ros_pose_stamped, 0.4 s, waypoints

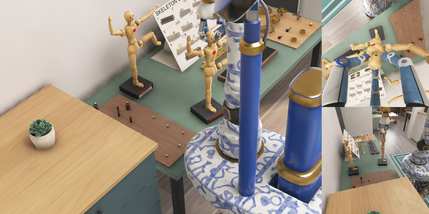R 357 -232 1113, 3 -2 -100, 88 48 1, 29, tips 0 -24 146, 19 11 145, -19 10 145. Base. Camera -543 1024 2121, 52 -55 -65, -77 -63 -8
pose: {position: {x: 0.3572, y: -0.2322, z: 1.1125}, orientation: {x: 0.510, y: 0.860, z: -0.002, w: 0.016}}
gripper: {position: 0.0294}
thumb: {thumb_x: 0.0000, thumb_y: -0.0243, thumb_z: 0.1456}
index: {index_x: 0.0192, index_y: 0.0108, index_z: 0.1450}
middle: {middle_x: -0.0192, middle_y: 0.0104, middle_z: 0.1452}
base: {forward: 0.0000, left: 0.0000, turn_left: 0.000}

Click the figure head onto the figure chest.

pose: {position: {x: 0.3582, y: -0.2319, z: 1.1148}, orientation: {x: 0.511, y: 0.860, z: -0.002, w: 0.014}}
gripper: {position: 0.0144}
thumb: {thumb_x: 0.0000, thumb_y: 0.0033, thumb_z: 0.1309}
index: {index_x: -0.0121, index_y: -0.0078, index_z: 0.1232}
middle: {middle_x: 0.0128, middle_y: -0.0076, middle_z: 0.1232}
base: {forward: -0.0001, left: 0.0000, turn_left: 0.000}
